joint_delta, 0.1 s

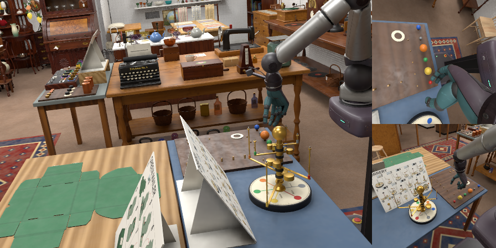R joints -52 25 -53 115 16 56 125, 427 38 169, 32 34 -88, -60 -65 -47, 46, tips 15 16 124, 24 77 125, 6 78 125, -10 40 66, -22 39 60. Torso joints 667. Base. Camera 773 1422 736, -1 -93 -36, -99 5 -9

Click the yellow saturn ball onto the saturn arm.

R587489519605548374391499t500500500i500500500m500500500l500500500 B500500500
